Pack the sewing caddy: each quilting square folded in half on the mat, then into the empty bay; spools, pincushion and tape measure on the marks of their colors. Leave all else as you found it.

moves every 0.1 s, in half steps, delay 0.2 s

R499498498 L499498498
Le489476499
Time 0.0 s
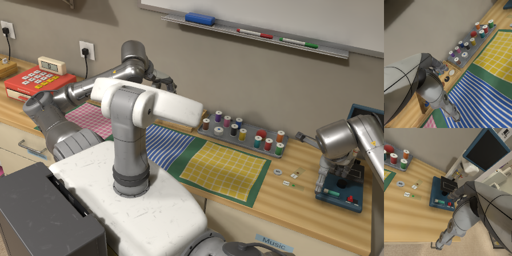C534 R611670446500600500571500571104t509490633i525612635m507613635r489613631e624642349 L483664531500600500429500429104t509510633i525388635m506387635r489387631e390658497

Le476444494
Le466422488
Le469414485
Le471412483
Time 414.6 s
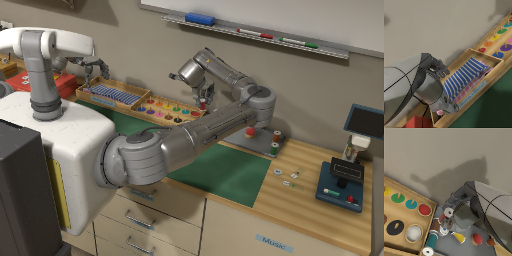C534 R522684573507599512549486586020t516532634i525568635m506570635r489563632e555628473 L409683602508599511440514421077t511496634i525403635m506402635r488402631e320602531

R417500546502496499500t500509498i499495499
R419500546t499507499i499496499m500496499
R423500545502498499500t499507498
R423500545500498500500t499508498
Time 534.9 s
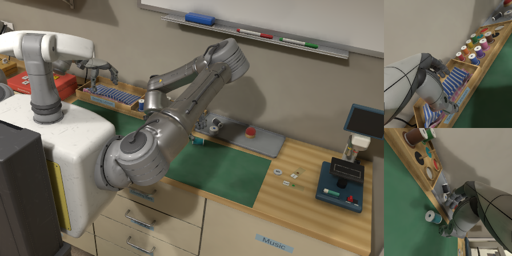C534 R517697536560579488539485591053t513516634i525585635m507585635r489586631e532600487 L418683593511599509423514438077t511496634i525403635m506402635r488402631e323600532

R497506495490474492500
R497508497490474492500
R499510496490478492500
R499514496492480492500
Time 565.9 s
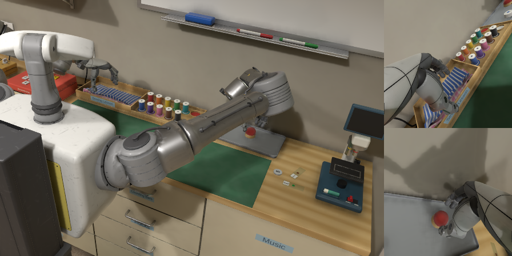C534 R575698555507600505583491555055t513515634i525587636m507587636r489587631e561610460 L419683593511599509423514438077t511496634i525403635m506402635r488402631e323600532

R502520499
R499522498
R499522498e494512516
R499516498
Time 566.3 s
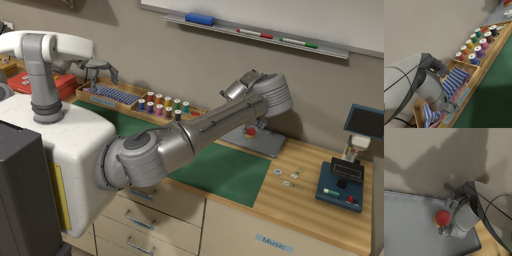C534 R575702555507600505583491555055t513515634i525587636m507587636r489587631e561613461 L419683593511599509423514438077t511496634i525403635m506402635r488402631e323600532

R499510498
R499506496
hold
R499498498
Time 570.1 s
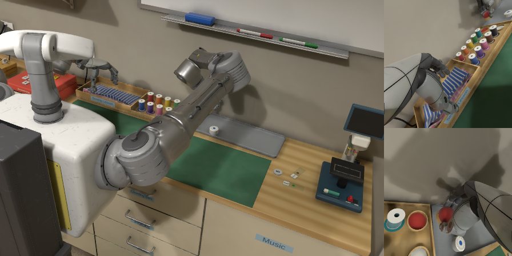C534 R525694582507600505583491555037t514524634i525577636m506578635r489571631e530611491 L418683593511599509423514438077t511496634i525403635m506402635r488402631e323600532

R478526510t499511498i499494499
R494516502t499510498i499495499m500496499
R499504498t499509498
Rt499509498
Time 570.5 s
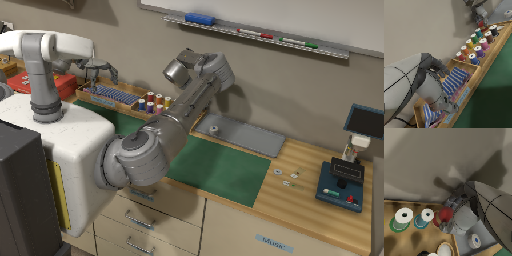C534 R517699586507600505583491555038t514524634i525577636m506578635r489571631e525616496 L418683593511599509423514438077t511496634i525403635m506402635r488402631e323600532

Rt499509498
Rt499510498
R501500498t499510498
R501502498t498510498
R501504496t498509498
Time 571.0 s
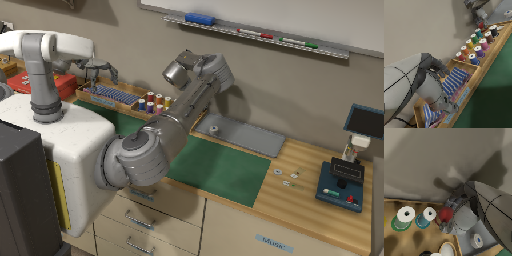C534 R517699586507600505583491555038t514523634i524577636m506578635r489571631e525616496 L418683593511599509423514438077t511496634i525403635m506402635r488402631e323600532

R501504496t498509498
R501504498t498509498
R501504498t498510498
R501504498t498510498
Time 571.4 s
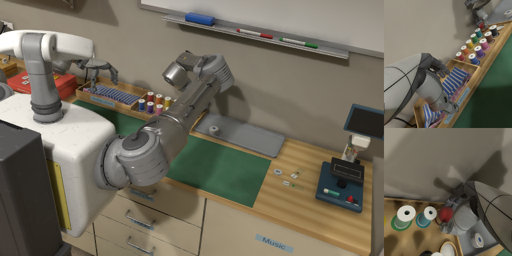C534 R517701586507600505583491555038t514523634i524577635m506578635r489571631e525617496 L418683593511599509423514438077t511496634i525403635m506402635r488402631e323600532

R501504498t498510498
R501504498t498510498
R501504496t498510498
R501504496t498510498
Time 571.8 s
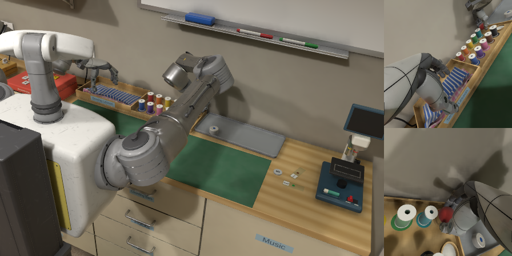C534 R517702586507600505583491555038t514523634i524577635m506578635r489571631e525617496 L418683593511599509423514438077t511496634i525403635m506402635r488402631e323600532

R501504498t498509498
Rt498509498
Rt497509498m501496499
Rt497510498
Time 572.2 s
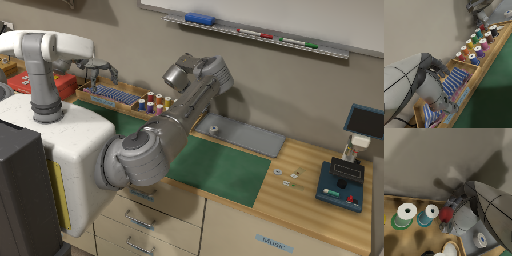C534 R518703586507600505583491555038t514523634i524577635m506578635r489571631e525618496 L418683593511599509423514438077t511496634i525403635m506402635r488402631e323600532

Rt497510498
Rt497510498
Rt497510498
R501498496t497510498
Rt497509498
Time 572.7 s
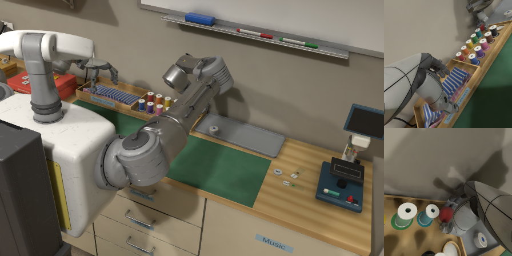C534 R518703586507600505583491555038t514523634i524577635m507578635r489571631e525618496 L418683593511599509423514438077t511496634i525403635m506402635r488402631e323600532

Rt497509498
R501498498t497509498
Rt497509499
Rt497510499i500495499
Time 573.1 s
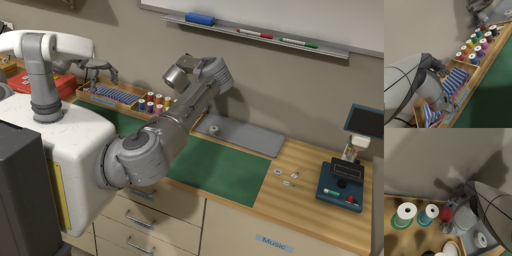C534 R518703586507600505583491555038t514523634i524577635m507578635r489571631e525618496 L418683593511599509423514438077t511496634i525403635m506402635r488402631e323600532

Rt499505500i500497500m500498500
Rt500500499i500501500m500501500
Rr500501500
Rt500499500
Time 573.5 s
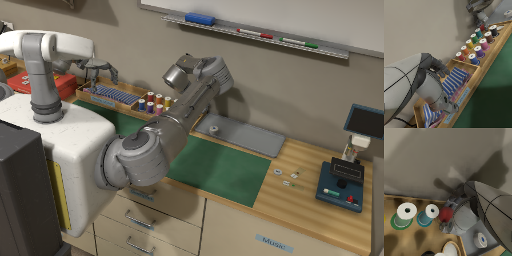C534 R518703586507600505583491555040t514522634i525578636m507579636r489571631e525618496 L418683593511599509423514438077t511496634i525403635m506402635r488402631e323600532

Rt500499500i500501500m500501500r500502500
Rt500499500i500502500r500502500
Rt500497500i500504500m500504500r500504500
Ri500504500r500505500
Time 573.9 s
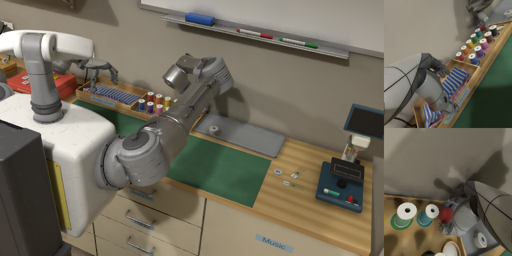C534 R518703586507600505583491555043t514521634i525579636m507580635r489574631e525618496 L418683593511599509423514438077t511496634i525403635m506402635r488402631e323600532

Ri500503500r500507500
Rm499501500r500507500
hold
Rr500503500
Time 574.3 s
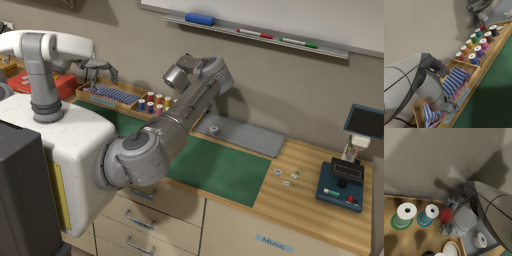C534 R518703586507600505583491555048t513518634i525583636m507583635r489581631e525618496 L418683593511599509423514438077t511496634i525403635m506402635r488402631e323600532

hold
hold
R501486496
R501470496
R503456489
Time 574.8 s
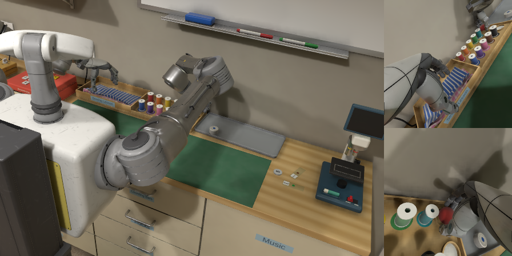C534 R518703586507600505583491555049t513518634i525583636m506583635r489584631e525617496 L418683593511599509423514438077t511496634i525403635m506402635r488402631e323600532

R508452475
R524462457499506502500
R537480443495512505500
R544492437496514507500
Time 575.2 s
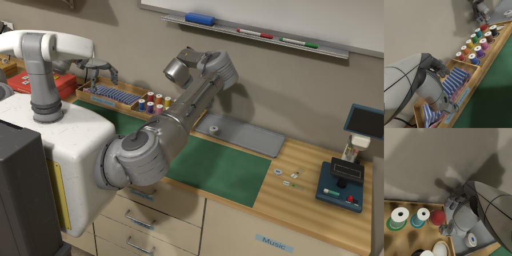C534 R520694582507600505584491554049t513518634i525583636m506583635r489584631e529610492 L418683593511599509423514438077t511496634i525403635m506402635r488402631e323600532

R545500435496512507500
R545506433496512507500
R543510435495512505500
R539518442495510505500
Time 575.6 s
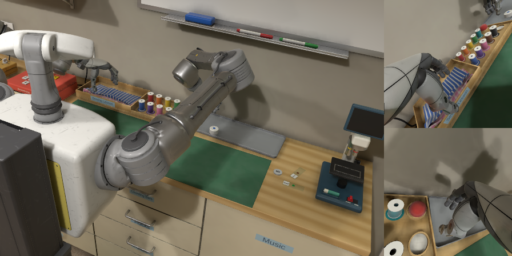C534 R530694566502600502589497545049t513518634i525583636m506583635r489584631e540607483 L418683593511599509423514438077t511496634i525403635m506402635r488402631e323600532

R535526452
R526528466
R513526480
R506514490
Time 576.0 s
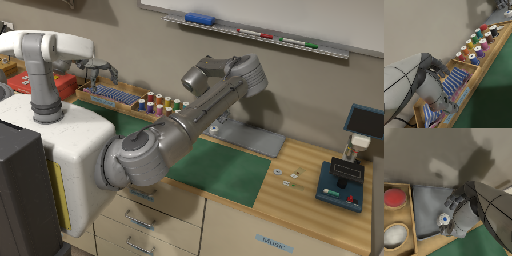C534 R536699558500600501591500542049t513518634i525583636m506583635r489584631e547608477 L418683593511599509423514438077t511496634i525403635m506402635r488402631e323600532

R501504496
R499498498
hold
hold
R499502498
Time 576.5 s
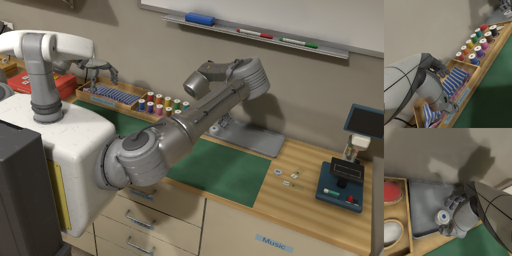C534 R537701557500600500591500542049t513518634i525583636m506583635r489584631e547609477 L418683593511599509423514438077t511496634i525403635m506402635r488402631e323600532

R501506498
R501510498
R501514498
R501516498
R501516498
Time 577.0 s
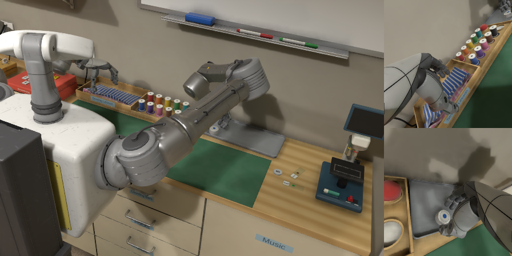C534 R537703558500600500591500542049t513518634i525583636m506583635r489584631e547610478 L418683593511599509423514438077t511496634i525403635m506402635r488402631e323600532

R501512498
R501508498
hold
hold
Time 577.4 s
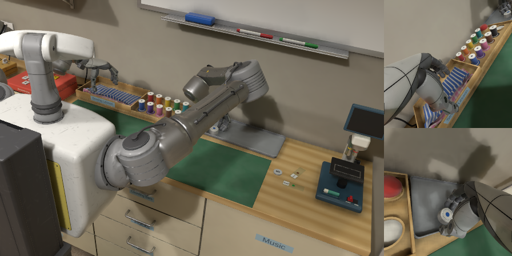C534 R537705558500600500591500542049t513518634i525583636m506583635r489584631e547612478 L418683593511599509423514438077t511496634i525403635m506402635r488402631e323600532

hold
Rt500503501i500496500m500496500r500497500
Rt501507501i500492500m500493500r500493500
Rt502510501i500494500r500490500
Rt501507500i500494500m500495500r500495500
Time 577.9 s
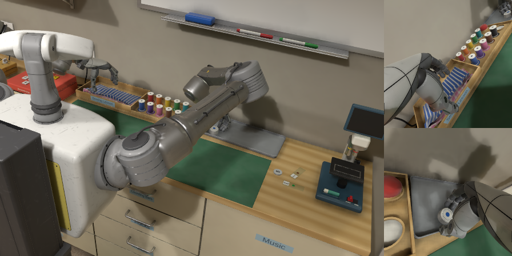C534 R537705558499600500591501542046t513518634i525581636m506581635r489582631e547612478 L418683593511599509423514438077t511496634i525403635m506402635r488402631e323600532

Rt501507499i500496500m500495500r500496500
Ri500499500m500499500r500498500
Rt501509498i500497499m500499499
Rt501513498i499495499m500498499r500496500
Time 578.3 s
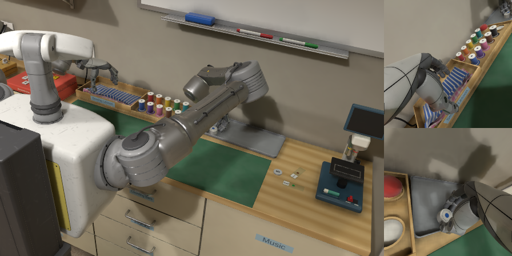C534 R537706557499600500591501542035t514523635i525574636m506574636r489574631e547612478 L418683593511599509423514438077t511496634i525403635m506402635r488402631e323600532

Rt501515497i499492498m500495498
Rt501514497i499492498
Rt501513497i499490497m500494498r500498500
R499498498t501513497i499491498
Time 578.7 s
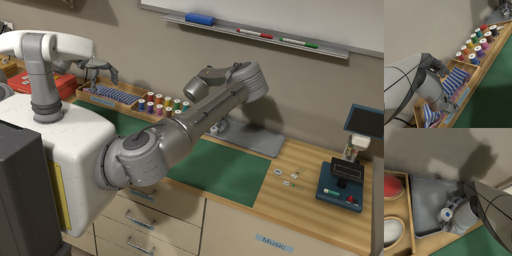C534 R537706557500600500591500542031t515527634i525574635m506575635r489570631e547612478 L418683593511599509423514438077t511496634i525403635m506402635r488402631e323600532

Rt500513497
Rt500514497
Rt500514497
R501490498t500514497
R502476499t500514497
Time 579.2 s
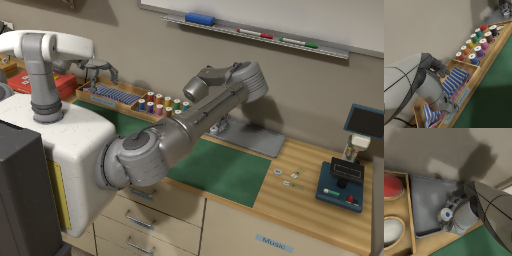C534 R537706558500600500591500542031t515527634i525573635m506575635r489569631e547612478 L418683593511599509423514438077t511496634i525403635m506402635r488402631e323600532

R498462501500496500500t500514497
R490456503500486500500t500514497m500495499
R483460505500478500500t500514497
R479472506500474500500t500514497
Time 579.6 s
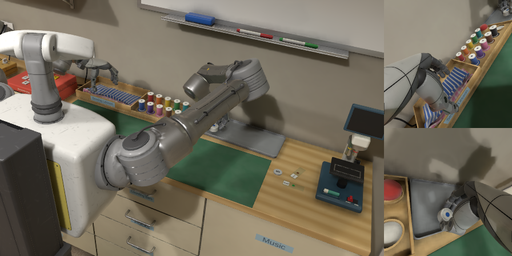C534 R536701558500600500590500544031t515527634i525573635m506575635r489569631e548608477 L418683593511599509423514438077t511496634i525403635m506402635r488402631e323600532

R477484506500472500500t500514497
R477490506500470500500t500513497
R477492506501470502500t500513497
R475494507501470502500t500513497
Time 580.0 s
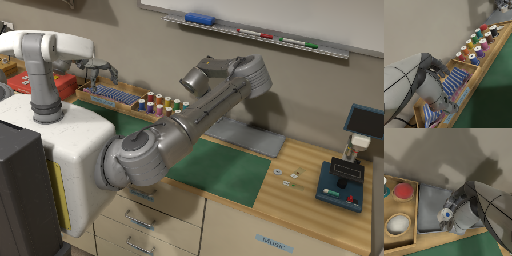C534 R531696560501600500578500563031t515527634i525573635m506575635r489569631e548606475 L418683593511599509423514438077t511496634i525403635m506402635r488402631e323600532

R475494507500472500500t499513497e499496498
R475496507500472500500t499513497
R473496507502470501500t499513497
R475498507502470501500t499513497
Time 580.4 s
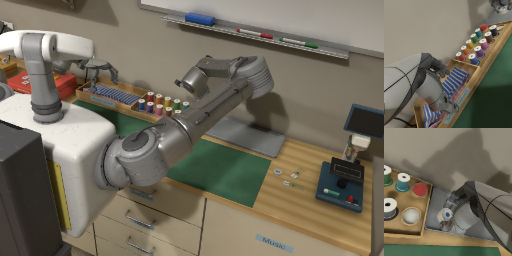C534 R526695562500600500564500577031t515527634i525573635m506575635r489569631e549605474 L418683593511599509423514438077t511496634i525403635m506402635r488402631e323600532

R475498507500472500500t499513497
R475500507500472500500t499513497
R473502509501472502500t499513497
R473504509501470502500t499513497
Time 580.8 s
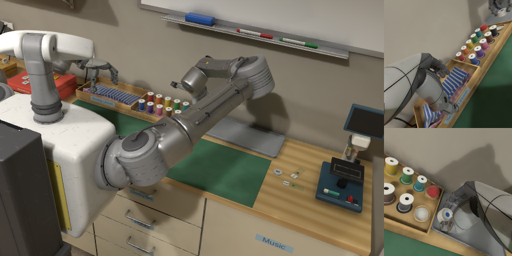C534 R520695564501600500543500590031t515527634i525573635m506575635r489569631e550606473 L418683593511599509423514438077t511496634i525403635m506402635r488402631e323600532

R471506509501472502500t499513497
R470508510502474501500t499513497
R471514509502478499500t499513497
R477522508500486500500t499513497
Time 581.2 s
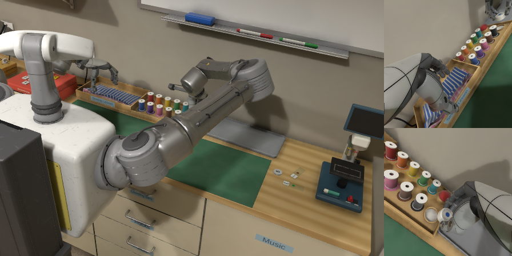C534 R514696566500600500526500597031t515526634i525573635m506575635r489569631e550609475 L418683593511599509423514438077t511496634i525403635m506402635r488402631e323600532

R485520504501494502500t499513497
R494510500501498502500t499513497
Rt498513497
Rt498513497
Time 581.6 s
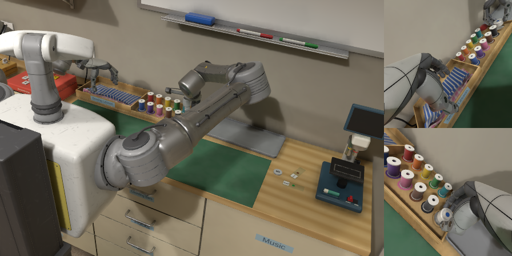C534 R510700568500600500517500599031t515526634i525573635m506575635r489569631e549612477 L418683593511599509423514438077t511496634i525403635m506402635r488402631e323600532

Rt498513497
Rt498513497
R501502498t498513497
R501504498t498513497
R501504496t498513497
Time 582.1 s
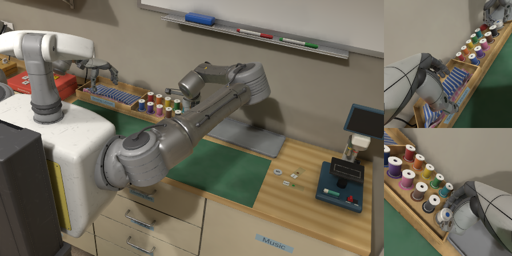C534 R510701568500600500517500599031t515526634i525573635m506574635r489569631e549612477 L418683593511599509423514438077t511496634i525403635m506402635r488402631e323600532

R501504496t498513497
R501504498t498513497
R501504498t498513497i500492498
R499504498t498513497
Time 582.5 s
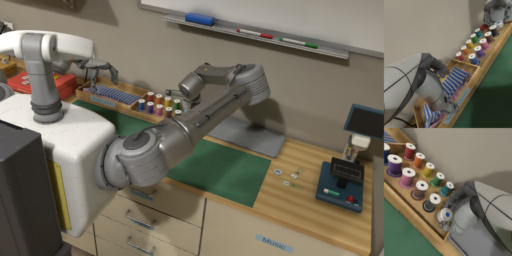C534 R510702568500600500517500599031t515526634i525573635m506574635r489569631e549613477 L418683593511599509423514438077t511496634i525403635m506402635r488402631e323600532

R499504498t498513497
R501504498t498512497
R501504496t498512497
R499504496t498512497
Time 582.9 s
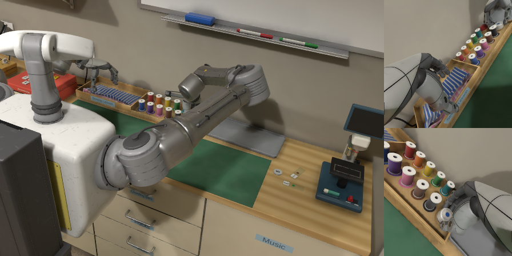C534 R510703568500600500517500599031t515526634i526573635m506575635r489569631e549614477 L418683593511599509423514438077t511496634i525403635m506402635r488402631e323600532

R499502498t498513497
R501500498t498513497
Rt498513497
Rt498513497
Rt498513497
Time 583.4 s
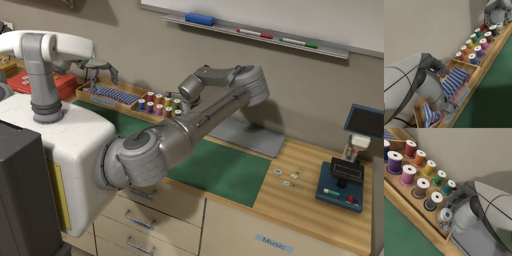C534 R510704568500600500517500599031t515526634i526573635m507574635r489569631e549614477 L418683593511599509423514438077t511496634i525403635m506402635r488402631e323600532

Rt498513497
Rt498513497
R501500498t498513497
Rt498513497
Rt498513497
Rt498514497
Rt498514497
Rt498510498i499494499m500496499
Rt499503500i500498500m500499500
Rt500499500i500501500m500501500
Rr500501500
Ri500501500m500502500r500502500
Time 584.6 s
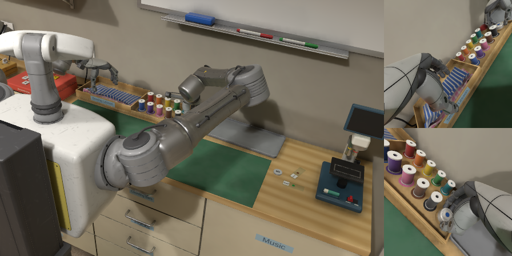C534 R510704568500600500517500599033t514525635i526573636m507574635r489569631e549614477 L418683593511599509423514438077t511496634i525403635m506402635r488402631e323600532

Rt500500499i500501500
Rt500498500i500503500m500504501r500504500
R499500498t499495500i500507500m500508501r500508500
Ri499506500m500509501r500511500
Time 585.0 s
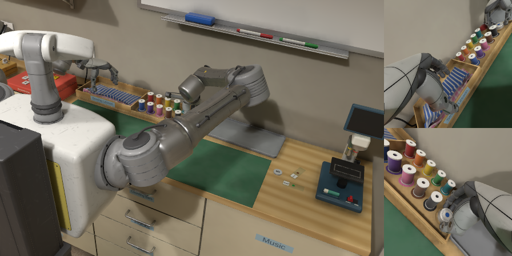C534 R510704568500600500517500599035t514524634i526575636m507575635r489571631e549614477 L418683593511599509423514438077t511496634i525403635m506402635r488402631e323600532

Rt500498500m500504500r500508500
R501498496
Rm500498500
hold
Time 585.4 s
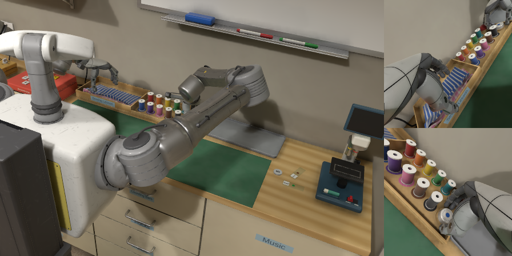C534 R510704568500600500517500599046t514520634i525581636m507583636r489581631e549614477 L418683593511599509423514438077t511496634i525403635m506402635r488402631e323600532

Rm500499500
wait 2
R499480498
R499460496
R495436487
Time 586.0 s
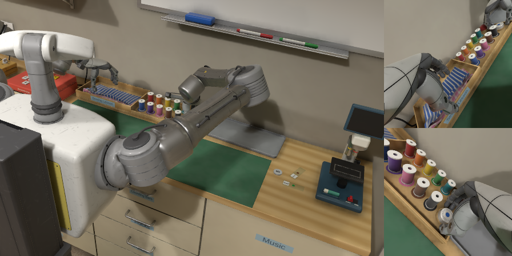C534 R510704568500600500517500599045t514520634i525581636m507581636r489582631e549614477 L418683593511599509423514438077t511496634i525403635m506402635r488402631e323600532

R488420476502500499500e503452479
R474420463506500498500e500444475
R459430453508500498500
R451440445508500498500
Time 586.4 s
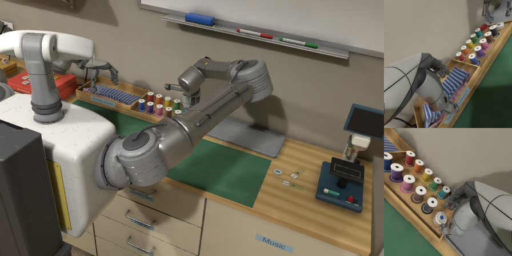C534 R507688564500600503517497599045t514520634i525581636m507581636r489582631e550604472 L418683593511599509423514438077t511496634i525403635m506402635r488402631e323600532

R449448445508500498500
R455462454506500498500
R467476467
R483488484
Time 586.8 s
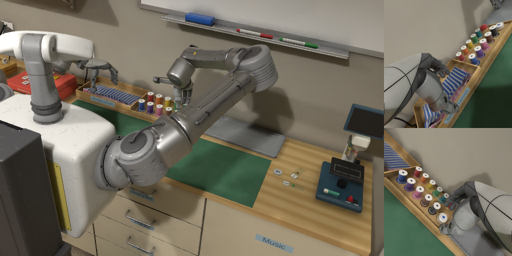C534 R498678555502600508517491598045t514520634i525581636m507581636r489582631e549594468 L418683593511599509423514438077t511496634i525403635m506402635r488402631e323600532

R496496493
hold
hold
R497494490t500499500i500502500m500501500r500502500 L498488492
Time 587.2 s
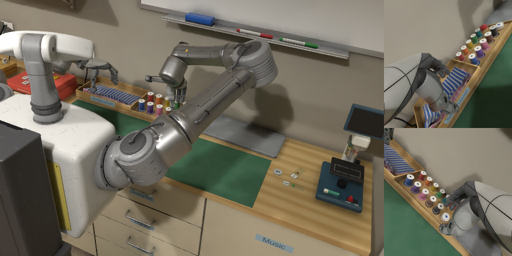C534 R494676552502600509517491598045t514520634i525581636m507581636r489582631e548593467 L418683593511599509423514438077t511496634i525403635m506402635r488402631e323600532

R495488481t499495500i500505500m500505500r500505500 L496476485
R492480469t499492500i500508500m500508500r500508500 L492464475
R488478460t498489500i500510500m500511500r500510500 L487458466e478490479
R487478458t498489500i500511500m500511500r500511500 L485456458
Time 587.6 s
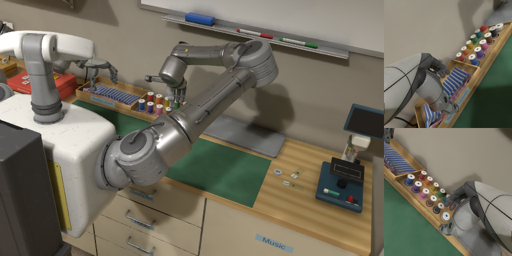C534 R494675550502600509517491598050t513518634i525584636m507584636r489585631e549591466 L418680592511599509423514438077t511496634i525403635m506402635r488402631e321598530

R488480460t498490500i500510500m500510500r500510500 L482462455
R488484462i500506500 L482466453
R489486466 L482472453
R491488473 L486480460
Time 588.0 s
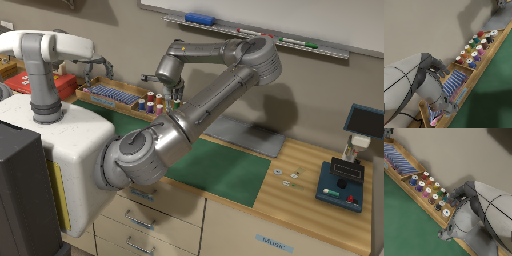C534 R491670540502600509517491598078t511504634i525598636m507598636r489599631e550588462 L413671582511599509423515438077t511496634i525403635m506402635r488402631e313597522

R495494481e498492494 L491486471
R499498490e498494499 L498494484
L500498494
hold
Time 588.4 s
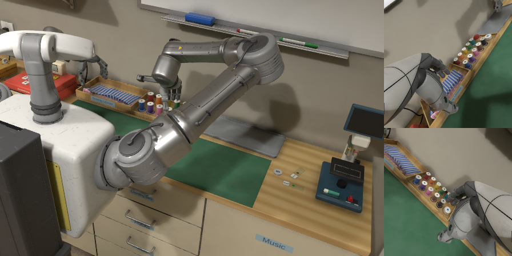C534 R489669537502600509517491598080t511503634i525598636m507599636r489599631e550586460 L411668576511599509423514438077t511496634i525403635m506402635r488402631e309597518

hold
hold
hold
hold
